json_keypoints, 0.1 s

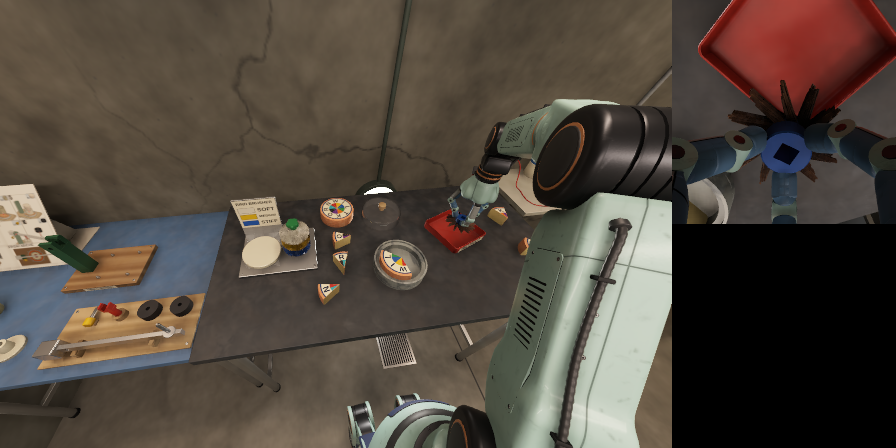R 477 -267 128, -1 1 -100, -82 -57 1, 27, tips 0 -21 145, 20 12 145, -17 10 145. Base. Camera 51 198 628, 67 -10 -73, -15 -99 0
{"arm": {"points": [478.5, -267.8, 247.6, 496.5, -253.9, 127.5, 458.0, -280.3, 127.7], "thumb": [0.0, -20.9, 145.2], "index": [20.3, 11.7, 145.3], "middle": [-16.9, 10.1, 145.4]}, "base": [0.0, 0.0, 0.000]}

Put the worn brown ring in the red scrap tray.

{"arm": {"points": [514.1, -287.3, 232.6, 526.9, -277.4, 112.6, 500.8, -296.0, 112.6], "thumb": [0.0, 3.9, 131.2], "index": [-11.6, -7.3, 123.3], "middle": [13.9, -7.1, 122.6]}, "base": [-0.1, -0.1, 0.000]}
